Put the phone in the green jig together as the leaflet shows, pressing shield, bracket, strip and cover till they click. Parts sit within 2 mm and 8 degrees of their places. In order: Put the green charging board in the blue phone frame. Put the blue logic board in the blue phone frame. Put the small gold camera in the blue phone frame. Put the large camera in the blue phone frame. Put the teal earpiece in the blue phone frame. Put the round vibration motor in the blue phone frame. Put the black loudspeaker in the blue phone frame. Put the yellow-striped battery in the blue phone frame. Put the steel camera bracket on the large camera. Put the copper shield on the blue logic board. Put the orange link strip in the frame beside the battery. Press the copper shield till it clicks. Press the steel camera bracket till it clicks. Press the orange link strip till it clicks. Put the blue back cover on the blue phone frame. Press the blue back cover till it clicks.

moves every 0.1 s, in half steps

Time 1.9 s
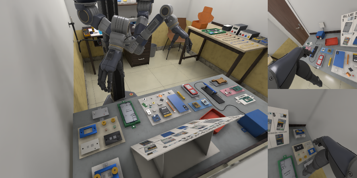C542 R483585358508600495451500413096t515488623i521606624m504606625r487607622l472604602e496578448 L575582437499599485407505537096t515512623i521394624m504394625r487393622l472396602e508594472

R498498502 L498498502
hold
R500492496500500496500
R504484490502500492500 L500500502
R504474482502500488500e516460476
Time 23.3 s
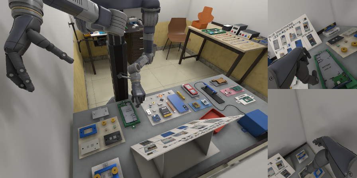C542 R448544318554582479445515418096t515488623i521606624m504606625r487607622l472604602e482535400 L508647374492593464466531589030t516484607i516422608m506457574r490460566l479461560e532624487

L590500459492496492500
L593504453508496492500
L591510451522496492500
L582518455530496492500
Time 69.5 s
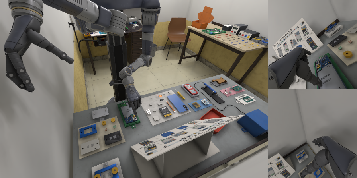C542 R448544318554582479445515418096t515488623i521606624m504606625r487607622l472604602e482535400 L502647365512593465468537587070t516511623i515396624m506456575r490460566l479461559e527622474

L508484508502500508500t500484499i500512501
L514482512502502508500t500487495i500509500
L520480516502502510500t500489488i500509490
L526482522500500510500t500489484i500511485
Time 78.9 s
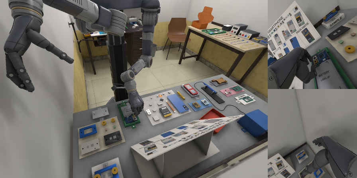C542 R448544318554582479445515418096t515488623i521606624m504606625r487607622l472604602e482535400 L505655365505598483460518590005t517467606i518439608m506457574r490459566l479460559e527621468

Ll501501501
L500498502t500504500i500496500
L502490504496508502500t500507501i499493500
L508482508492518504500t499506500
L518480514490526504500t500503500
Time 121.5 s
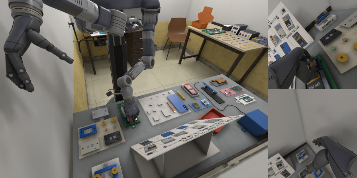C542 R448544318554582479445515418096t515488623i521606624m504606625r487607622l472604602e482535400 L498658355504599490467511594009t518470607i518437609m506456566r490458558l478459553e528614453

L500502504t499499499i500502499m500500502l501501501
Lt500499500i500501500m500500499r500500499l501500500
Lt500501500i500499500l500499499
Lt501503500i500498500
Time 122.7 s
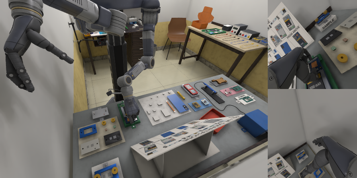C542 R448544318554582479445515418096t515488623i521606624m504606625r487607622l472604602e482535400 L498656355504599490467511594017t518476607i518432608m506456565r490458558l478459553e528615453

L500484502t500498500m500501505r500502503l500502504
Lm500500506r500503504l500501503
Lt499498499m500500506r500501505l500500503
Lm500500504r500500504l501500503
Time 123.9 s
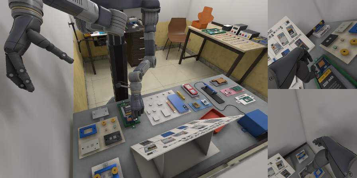C542 R448544318554582479445515418096t515488623i521606624m504606625r487607622l472604602e482535400 L504650357497598479494521598006t518468606i518439608m506456574r490460566l479461560e535619463

L554486515482530496500t500499499i500504499m500500499r500500499l500500499
L558488517482530492500t500500499i500501500m500500501r500500501l501500500
L564490519482530490500t500497499i500503499m500500499r500500499l500500499
L568494519484530488500t500499500i500498500m500500501r500500501l500500501
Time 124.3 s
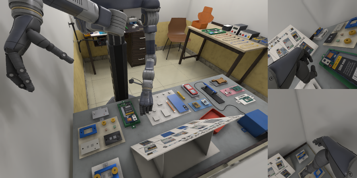C542 R448544318554582479445515418096t515488623i521606624m504606625r487607622l472604602e482535400 L518647360496594466517534592004t518467605i518441607m506456573r490460566l479461559e538622475

L572496519486530484500t500499501
L576496519490530482500
L578498519494530480500
L578500519500530478500
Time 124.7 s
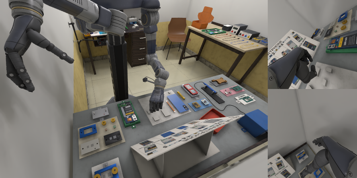C542 R448544318554582479445515418096t515488623i521606624m504606625r487607622l472604602e482535400 L535647364501592461542535584005t517467606i518439608m506456574r490460566l478461560e540623480

L576502519506530480500
L574502517510530482500e548486473
L570506515514528484500
L566508513520528488500
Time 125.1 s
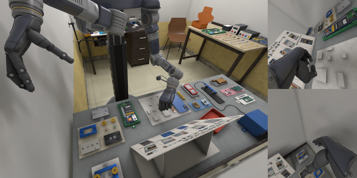C542 R448544318554582479445515418096t515488623i521606624m504606625r487607622l472604602e482535400 L550648367505594467561523575005t517467606i518439608m506456574r490460566l478461560e549620475

L560508513522528490500
L556510511522528492500
L550512511522528494500
L544512508520528494500
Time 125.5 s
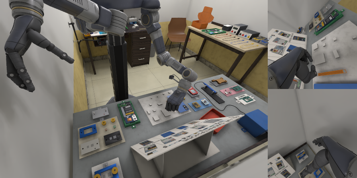C542 R448544318553582479445515418096t515488623i521606624m504606625r487607622l472604602e482535400 L564651370505599484579506561005t517467606i518439608m506456574r490460566l478461560e561613466

L538516506520528496500
L532518506520528498500
L522518504520528498500
L512518502518526500500
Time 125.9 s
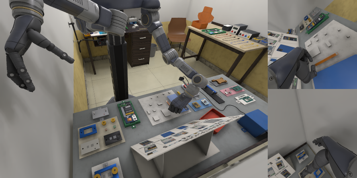C542 R449544318553582479445515418096t515488623i521606624m504606625r487607622l472604602e482535400 L570656371504600498591497542005t517467606i518439608m506456574r490460566l478461560e569603454

L504514502512516500500
L500510502506508500500
hold
L500500502
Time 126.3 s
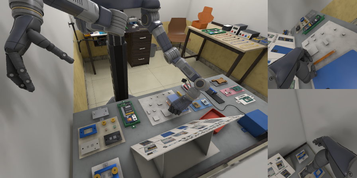C542 R448544318554582479445515418096t515488623i521606624m504606625r487607622l472604602e482535400 L570658371503600502593496536005t517467606i518439608m506456574r490460566l478461560e570598448

hold
hold
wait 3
L496500504
hold
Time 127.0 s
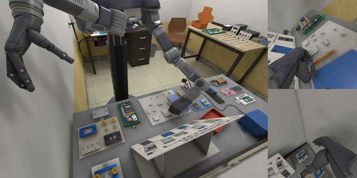C542 R448544318553582479445515418096t515488623i521606624m504606625r487607622l472604602e482535400 L570658372503600502593496536005t517467606i518439608m506456574r490460566l478461560e569598448

hold
hold
L498502500
L498508498
L498508500
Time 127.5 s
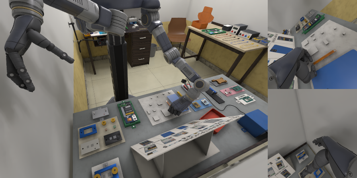C542 R448544318553582479445515418096t515488623i521606624m504606625r487607622l472604602e482535400 L570659371503600502593496536005t517467606i518439608m506456574r490460566l478461560e569598447

L498504502
hold
hold
Lt500496500i500504500
Lt500495500i500505500
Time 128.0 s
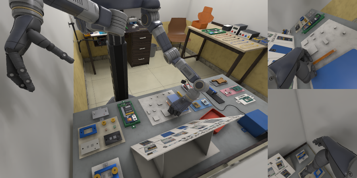C542 R448544318553582479445515418096t515488623i521606624m504606625r487607622l472604602e482535400 L570660371503600502593496536004t518466606i518439608m506456574r490460566l478461560e569598447

hold
Li501505500
Lt500503500i500501500
Lt500501498i500502498m500500499r500500499l501500499
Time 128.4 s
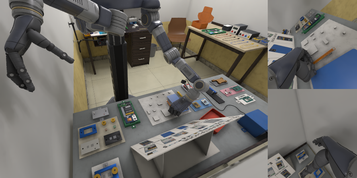C542 R448544318554582479445515418096t515488623i521606624m504606625r487607622l472604602e482535400 L570660371503600502593496536000t518464607i519444608m506456574r490460566l478461560e569598447

Lt500499497i500503497m500500497r500500497l501500497
L500494502t501497498i501504498
L500490502t500497499m500500497r500500497
L498484502m500500497r500500497l501500497
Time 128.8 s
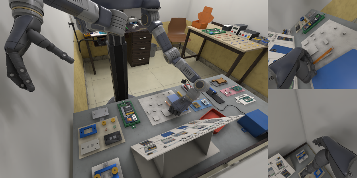C542 R448544318553582479445515418096t515488623i521606624m504606625r487607622l472604602e482535400 L570659371503600502593496536000t518464605i519445607m507456571r490460564l479461557e569598447

L498482502m500500497r500500497
Lm500500497r500500497
Lm500500497r500500497l500500498
L498498502
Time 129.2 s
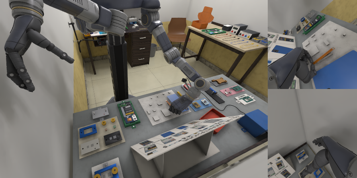C542 R448544318554582479445515418096t515488623i521606624m504606625r487607622l472604602e482535400 L570657371504600502593496536000t518464606i519445607m507456567r490461560l479461554e569598448

Lm500500497r500499498l500499498
L496496502
L492486504494502500500
L482478504490504500500
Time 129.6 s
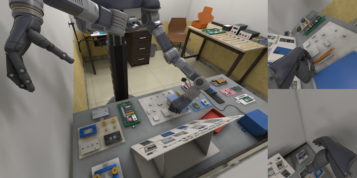C542 R448544318553582479445515418096t515488623i521606624m504606625r487607622l472604602e482535400 L569656371503600500593497536000t518464606i519445607m507456565r490460558l479460553e569599449

L462474500486504500500m500499500r499498499l500499499
L440472495486502502500
L418476493486502502500
L404480489486504502500e474524514
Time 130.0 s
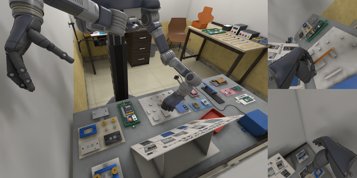C542 R448544318553582479445515418096t515488623i521606624m504606625r487607622l472604602e482535400 L554650369503599488594501533000t518464606i519445607m507455565r490458557l478459552e565605454

L398486489488504502500e474520508
L398490489492502502500e472516502
L396492489494502504500
L398494487498502504500
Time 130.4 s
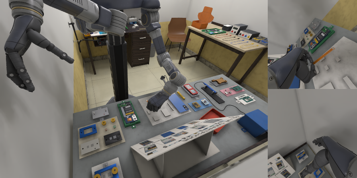C542 R448544318553582479445515418096t515488623i521606624m504606625r487607622l472604602e482535400 L531648365501598483595505531000t518464606i519445607m507455565r490458557l478459552e559609455

L398498487500504504500
L398502487502504504500
L398506487504502504500
L400508487506502504500
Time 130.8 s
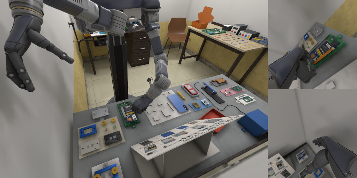C542 R448544318553582479445515418096t515488623i521606624m504606625r487607622l472604602e482535400 L509649362498599486595506529000t518464606i519445607m507455565r490458557l478459552e552608449

L408510487506504504500
L418514489506504504500
L436520493504502504500
L454524496504502506500
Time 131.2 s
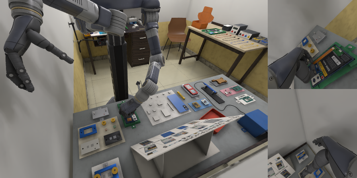C542 R448544318554582479445515418096t515488623i521606624m504606625r487607622l472604602e482535400 L493652360495599490596507527000t518464606i519445607m507455565r490458557l478459552e545605442

L476524498502502504500
L492520500500502502500
L500510502
hold
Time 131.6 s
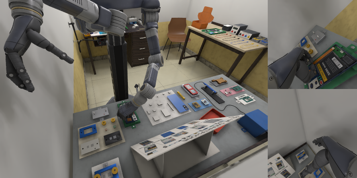C542 R448544318554582479445515418096t515488623i521606624m504606625r487607622l472604602e482535400 L490657359493599491596509526000t518464606i519445607m507455565r490458557l478459552e542604440

hold
L500500504
Lt501498499
L500500502t501498500i500502499l500500501
L500500502498500502500t501499500m500501501r500500501
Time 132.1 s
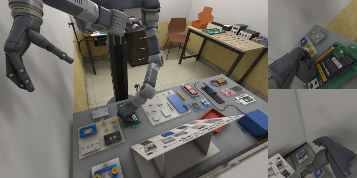C542 R448544318554582479445515418096t515488623i521606624m504606625r487607622l472604602e482535400 L490657359493599491596509526000t518464606i519445607m507455565r490458557l478459552e542604440

L500502502m500501502r500500502l500501502
Lt500499500i500501500m500500502
Lm500499500r500500499l501500500
Lt500501500i500499500m500499499l500499499
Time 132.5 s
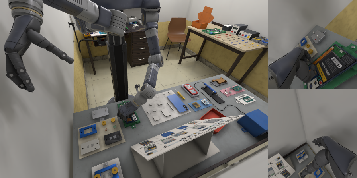C542 R448544318554582479445515418096t515488623i521606624m504606625r487607622l472604602e482535400 L490657359492599491596510526000t518465606i519445608m507455566r490458559l478459553e542605441

Lt500502500i500497500
Lt500504500i500496500m500500499
Lt500503500i499495500m500501502r500500502l500501501
Lt500501500i499496500m500501505r500501504l501502503
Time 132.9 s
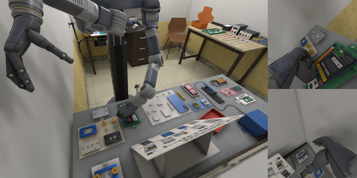C542 R448544318554582479445515418096t515488623i521606624m504606625r487607622l472604602e482535400 L490657359492599491596510526005t518468606i518441607m507456566r490458559l478459553e542605441

Lm500500506r500501504l500500503
Lm500500506r500500504l500499503
L500488502m500500502r500499503l500500503
L500474504m499500502r500500502
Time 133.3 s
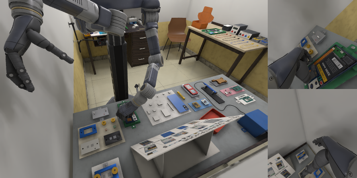C542 R448544318554582479445515418096t515488623i521606624m504606625r487607622l472604602e482535400 L489657359492599491596510526005t518467606i518439608m507456572r490459563l478459557e542605441

L502462502m499500502r500500502
L502458502l501500501
L500464502r500501501l501500501e512490492
L500474504m500500501r500501501
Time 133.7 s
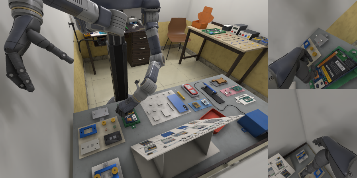C542 R448544318554582479445515418096t515488623i521606624m504606625r487607622l472604602e482535400 L490648359492599491596510526005t518467606i518439608m506456574r490459565l479460559e544604440

L500486502l500501501
L500494502
Lr500500501
hold
Ll501500500
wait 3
L502500502
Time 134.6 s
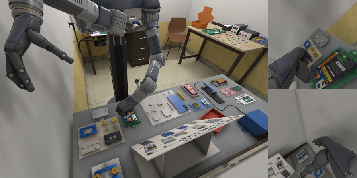C542 R448544318554582479445515418096t515488623i521606624m504606625r487607622l472604602e482535400 L490647359492599491596510526005t518467606i518438608m506457574r490460566l479461559e545603440

hold
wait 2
L500498504t503499501i499496502m500500501
Lt524487502i497479509m500499515r500501504l500500501
Lt541470495i501447507m498470546r498491534l500501513
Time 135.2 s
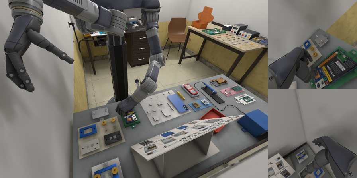C542 R448544318554582479445515418096t515488623i521606624m504606625r487607622l472604602e482535400 L490647359492599491596510526006t524465608i517433611m506457577r490460567l479461560e545603440

L500498502t543454482i505434496m496417544r494449554l492480540
Lt524447470i509445485m499398516r493405533l483437538
Lt499453469i509468481m501421487r493404498l478423516
Lt489471481r498440477l487439491
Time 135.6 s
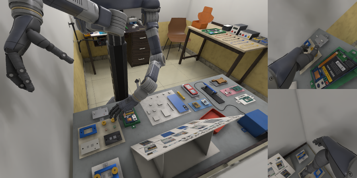C542 R448544318554582479445515418096t515488623i521606624m504606625r487607622l472604602e482535400 L490647359492599491596510526033t568409582i524363604m504360615r483376614l463409604e545603440

Lt491489493i502498499m501493494l496475487
Lt497506506i494522518m499521512r501504503l501494496
Lt495522512i491555529m499569515r503549521l502516509
Lt484536512i492581522m501597483r506592502l511559507
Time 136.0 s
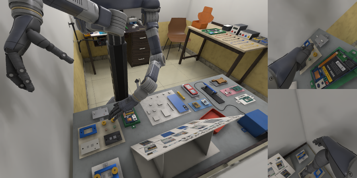C542 R448544318554582479445515418096t515488623i521606624m504606625r487607622l472604602e482535400 L490647359492599491596510526011t557405582i520380617m504378622r483369609l460386594e545603440

Lt471545503i497571508m503579455r507591464l516575479
Lt471538495i500545497m503538453r505555451l514557460
Lt480524496i501516497l509522462
Lt491511496m500501492
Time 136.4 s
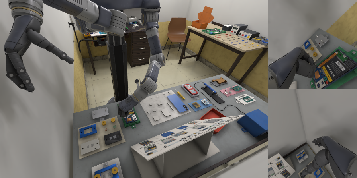C542 R448544318554582479445515418096t515488623i521606624m504606625r487607622l472604602e482535400 L490647359492599491596510526000t527452584i517449626m506456577r490460573l477461565e545603440

Lr500501494l501500495
L500496502500494502500t498502499i500503499r500500495l500500498
L500494504500484504500t498502499i500503499
L500492506500474504500t499501499
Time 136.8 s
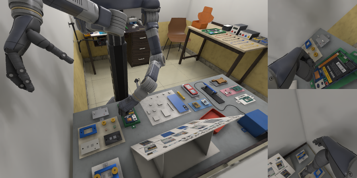C542 R448544318554582479445515418096t515488623i521606624m504606625r487607622l472604602e482535400 L490646359491599490594511532000t522455582i517451625m506456574r490460567l477461560e545605442

L500490508500468506500t499500498
L500488508498466506500
L498490510498464506500t499500499
L498492514498464506500
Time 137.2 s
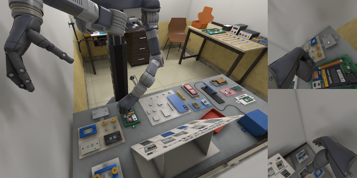C542 R448544318554582479445515418096t515488623i521606624m504606625r487607622l472604602e482535400 L489644360490599487582516555000t521456580i517452625m506456574r490460566l477461560e545611450

L498494514496464506500
L496494516496464506500
L496496516498464504500
L496498516496464504500
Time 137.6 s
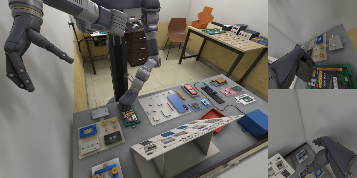C542 R448544318554582479445515418096t515488623i521606624m504606625r487607622l472604602e482535400 L489643363490598482563520575000t521456580i517452625m506456574r490460566l477461560e542617459

L496498518496464504500
L496500520496464504500
L496502518494464504500
L494504518494464504500
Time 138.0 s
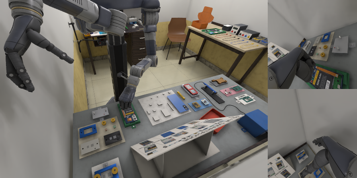C542 R448544318554582479445515418096t515488623i521606624m504606625r487607622l472604602e482535400 L488643366492597477543524587000t521456580i517452625m506456574r490460566l477461560e538621468

L494504516494464504500
L496506516494464504500
L496508516494464502500
L496510516496464502500
